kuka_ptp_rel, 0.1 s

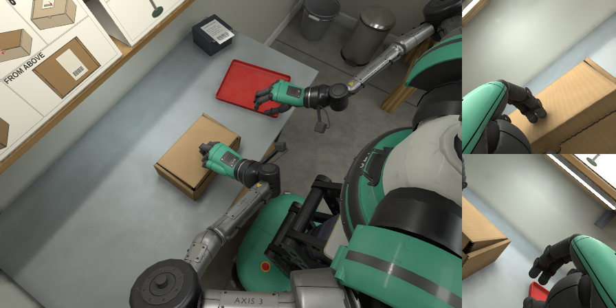R joints 47 79 -91 140 -31 -49 98, 387 -161 123, 48 14 -86, 83 25 50, 22, tips 15 28 125, 23 66 125, 6 65 125, -10 40 66, -22 39 60. L joints 81 37 -120 127 -2 -83 112, 418 55 95, 39 -2 -92, -92 5 -39, 43, tips 15 -18 124, 23 -75 125, 7 -77 126, -10 -40 66, -22 -39 60. Torso joints 315. Base. Camera 227 320 814, 20 -38 -90, -83 -55 5

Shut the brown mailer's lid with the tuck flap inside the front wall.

R: PTP_REL {A1 0.26, A2 -0.09, A3 0.72, A4 -1.32, A5 0.26, A6 -0.29, A7 0.84}
L: PTP_REL {A1 0.65, A2 0.32, A3 1.08, A4 -0.26, A5 4.82, A6 1.78, A7 -1.70}
L: GRIP(55.7)
L: SET_middle({middle_x -0.5, middle_y -1.1, middle_z -0.4})
